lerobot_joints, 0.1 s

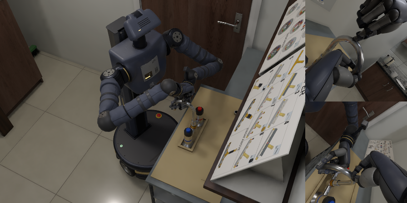R joints 107 42 -77 107 124 -71 -45, 434 -55 263, 24 9 -97, -32 95 1, 0, tips 14 42 124, 16 53 126, 7 44 70, -10 40 62, -22 40 56. L joints 42 33 -55 138 30 -43 113, 375 -89 189, -18 -97 -18, -98 18 0, 0, tips 16 -39 124, 17 -52 125, 7 -45 63, -10 -43 56, -22 -42 51. Torso joints 619. Base. Camera 1143 -833 1556, -49 40 -77, 69 73 -7
{"right_j1.pos": 106.7, "right_j2.pos": 42.2, "right_j3.pos": -77.5, "right_j4.pos": 106.6, "right_j5.pos": 123.8, "right_j6.pos": -71.2, "right_j7.pos": -44.6, "right_grip.pos": 0, "right_thumb_x.pos": 14.5, "right_thumb_y.pos": 41.7, "right_thumb_z.pos": 124.0, "right_index_x.pos": 16.4, "right_index_y.pos": 53.0, "right_index_z.pos": 125.6, "right_middle_x.pos": 6.6, "right_middle_y.pos": 43.6, "right_middle_z.pos": 70.1, "right_ring_x.pos": -9.6, "right_ring_y.pos": 40.4, "right_ring_z.pos": 62.5, "right_little_x.pos": -21.7, "right_little_y.pos": 40.0, "right_little_z.pos": 56.0, "left_j1.pos": 41.5, "left_j2.pos": 33.4, "left_j3.pos": -55.2, "left_j4.pos": 137.8, "left_j5.pos": 30.4, "left_j6.pos": -43.1, "left_j7.pos": 112.6, "left_grip.pos": 0, "left_thumb_x.pos": 16.1, "left_thumb_y.pos": -39.3, "left_thumb_z.pos": 123.6, "left_index_x.pos": 16.6, "left_index_y.pos": -52.0, "left_index_z.pos": 124.8, "left_middle_x.pos": 6.5, "left_middle_y.pos": -45.2, "left_middle_z.pos": 62.7, "left_ring_x.pos": -10.5, "left_ring_y.pos": -43.1, "left_ring_z.pos": 55.7, "left_little_x.pos": -22.1, "left_little_y.pos": -41.9, "left_little_z.pos": 50.7, "t1.pos": 619.2, "forward.pos": 0.0, "left.pos": 0.0, "turn_left.pos": 0.0}

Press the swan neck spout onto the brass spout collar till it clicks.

{"right_j1.pos": 105.4, "right_j2.pos": 42.0, "right_j3.pos": -78.5, "right_j4.pos": 106.3, "right_j5.pos": 122.9, "right_j6.pos": -70.8, "right_j7.pos": -45.5, "right_grip.pos": 0, "right_thumb_x.pos": 15.8, "right_thumb_y.pos": 49.1, "right_thumb_z.pos": 121.5, "right_index_x.pos": 17.4, "right_index_y.pos": 45.9, "right_index_z.pos": 122.7, "right_middle_x.pos": 6.6, "right_middle_y.pos": 43.7, "right_middle_z.pos": 70.2, "right_ring_x.pos": -9.7, "right_ring_y.pos": 40.4, "right_ring_z.pos": 62.8, "right_little_x.pos": -21.5, "right_little_y.pos": 40.1, "right_little_z.pos": 55.9, "left_j1.pos": 42.1, "left_j2.pos": 33.6, "left_j3.pos": -55.2, "left_j4.pos": 136.9, "left_j5.pos": 31.3, "left_j6.pos": -42.4, "left_j7.pos": 112.3, "left_grip.pos": 0, "left_thumb_x.pos": 18.2, "left_thumb_y.pos": -55.0, "left_thumb_z.pos": 117.7, "left_index_x.pos": 19.2, "left_index_y.pos": -38.2, "left_index_z.pos": 119.8, "left_middle_x.pos": 6.5, "left_middle_y.pos": -44.9, "left_middle_z.pos": 63.2, "left_ring_x.pos": -10.2, "left_ring_y.pos": -42.7, "left_ring_z.pos": 55.8, "left_little_x.pos": -21.6, "left_little_y.pos": -41.9, "left_little_z.pos": 50.6, "t1.pos": 618.4, "forward.pos": 0.0, "left.pos": 0.0, "turn_left.pos": 0.0}
